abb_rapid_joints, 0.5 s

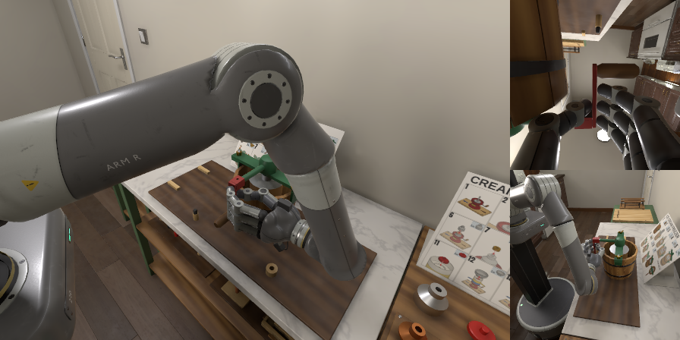R joints 9 68 -7 88 8 139 54, 510 119 199, -37 93 1, -93 -37 0, 7, tips 0 -17 176, 30 12 178, 0 13 178, -30 13 179. Torso joints 821. Base. Camera 274 -313 627, 46 69 -56, 85 -53 4
MoveAbsJ [8.7,67.8,-7.0,88.2,7.6,139.2,54.2], vmax, fine, tool0;
g_MoveTo 6.6;
Set_thumb [0.0,-17.0,176.4];
Set_index [30.3,12.3,178.1];
Set_middle [0.0,12.8,178.2];
Set_ring [-30.3,13.3,179.2];
Set_torso [821.0];
Set_base [0.0,0.0,0.0];

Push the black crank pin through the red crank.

MoveAbsJ [16.0,64.9,7.7,76.0,-16.5,143.9,45.8], vmax, fine, tool0;
g_MoveTo 24.8;
Set_thumb [0.0,-24.9,175.4];
Set_index [30.3,22.6,177.9];
Set_middle [0.0,23.1,178.0];
Set_ring [-30.3,23.3,178.1];
